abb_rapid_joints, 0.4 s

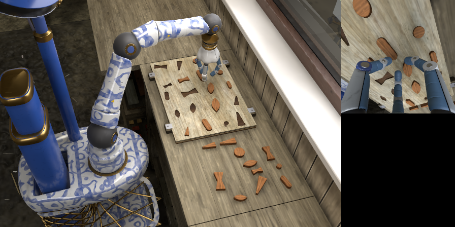R joints -51 31 -47 74 23 84 67, 523 186 860, 0 1 -100, 49 -87 -1, 33, tips 0 -24 146, 21 12 147, -21 12 146. Torso joints 273. Base. Camera 90 -921 1943, 16 64 -75, 97 -25 0
MoveAbsJ [-51.2,30.8,-47.0,74.0,22.6,84.4,66.9], vmax, fine, tool0;
g_MoveTo 32.8;
Set_thumb [0.0,-24.3,146.3];
Set_index [21.1,12.5,146.7];
Set_middle [-21.3,12.0,146.3];
Set_torso [273.0];
Set_base [0.0,0.0,0.0];

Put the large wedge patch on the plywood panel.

MoveAbsJ [-44.5,26.0,-48.3,80.8,19.5,81.9,57.0], vmax, fine, tool0;
g_MoveTo 33.2;
Set_thumb [0.0,-23.8,146.6];
Set_index [21.7,12.8,146.3];
Set_middle [-21.0,12.0,146.3];
Set_base [0.2,0.0,0.0];
